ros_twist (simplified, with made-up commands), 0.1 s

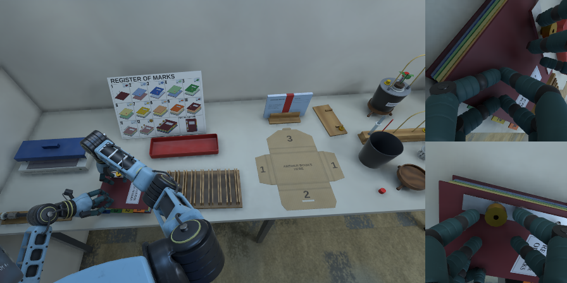R 552 -81 70, -8 3 -100, -30 -95 0, 35, tips 18 -26 131, 19 26 131, -19 25 131, -19 -25 131. L 484 -12 55, 20 -66 -73, 20 -70 69, 0, tips 19 9 131, 19 -3 126, -19 -2 126, -19 10 131. Base. Camera -30 -237 909, 52 -26 -81, -48 -87 -3

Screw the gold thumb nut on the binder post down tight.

right_twist: {linear: {x: 0.009, y: -0.038, z: -0.002}, angular: {x: 0.00, y: -0.01, z: 2.16}}
right_gripper: {position: 0.035}
right_thumb: {thumb_x: 0.000, thumb_y: 0.000, thumb_z: 0.000}
right_index: {index_x: 0.000, index_y: 0.000, index_z: 0.000}
right_middle: {middle_x: 0.000, middle_y: 0.000, middle_z: 0.000}
right_ring: {ring_x: 0.000, ring_y: 0.000, ring_z: 0.000}
left_twist: {linear: {x: 0.000, y: 0.000, z: 0.000}, angular: {x: 0.00, y: 0.00, z: 0.00}}
left_gripper: {position: 0.000}
left_thumb: {thumb_x: 0.000, thumb_y: 0.000, thumb_z: 0.000}
left_index: {index_x: 0.000, index_y: 0.000, index_z: 0.000}
left_middle: {middle_x: 0.000, middle_y: 0.000, middle_z: 0.000}
left_ring: {ring_x: 0.000, ring_y: 0.000, ring_z: 0.000}
cmd_vel: {linear: {x: 0.000, y: 0.000}, angular: {z: 0.00}}
